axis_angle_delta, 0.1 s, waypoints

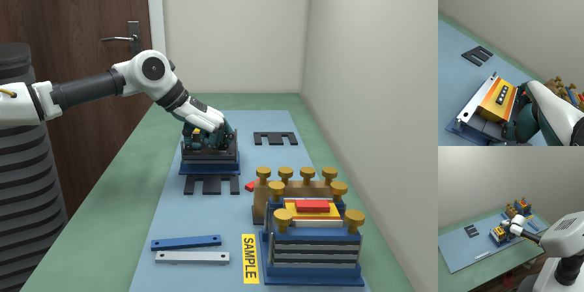R 471 -466 63, 9 9 -99, 86 -50 3, 20, tips 16 23 107, 16 71 109, 6 45 62, -10 43 56, -22 42 51. Base. Camera 168 -1111 398, 41 81 -41, 89 -46 -1

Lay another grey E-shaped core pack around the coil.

position: 0.1 0.1 -0.2; rotation: -0.84 -0.32 -0.44 0.1; gripper: 0.5; thumb: 0.1 1.8 -0.8; index: 0.3 -1.8 -0.8; middle: 0.0 0.0 0.1; ring: 0.0 0.0 0.0; little: 0.0 0.0 0.0
base: 0.0 0.0 0.0
